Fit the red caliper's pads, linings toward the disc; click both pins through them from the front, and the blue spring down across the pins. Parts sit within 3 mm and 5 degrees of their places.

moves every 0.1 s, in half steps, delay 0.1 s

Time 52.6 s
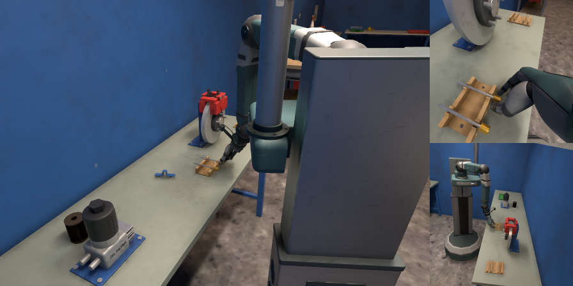C528 R505658508441580493541537583009t515530624i515564625m506543574e531519477

Rt499504500i500496500
Rt500504500i501496500
Rt500504500i501496500
Rt500504500i500496500
Rt500503499i500497499
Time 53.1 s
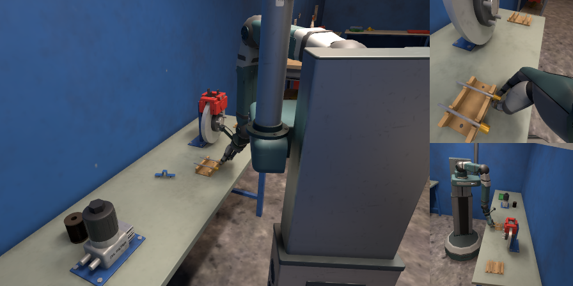C528 R505658508441580493541537583003t515534625i516560626m506543574e532519477

Rt501509497i501491497m500500497
Rt501514495i502486495
Rt501514495i502486495m500500497
Rt501515495i502485495m500500497
Rm500500497
Rm500500497
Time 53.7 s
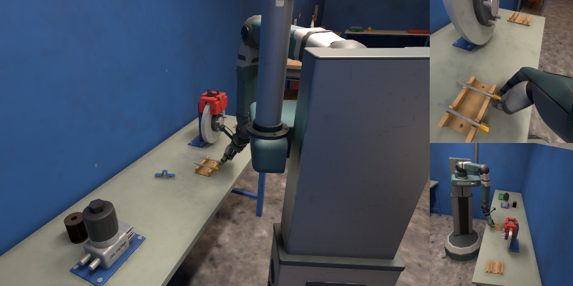C528 R505658508441580493541537583000t515536624i516559625m506544570e532519477

R500496500i503485494m500500497
R501476502
R505452505502500500500m500500497
R521432516504500499500
R538420528509502498500t502515495m500500497
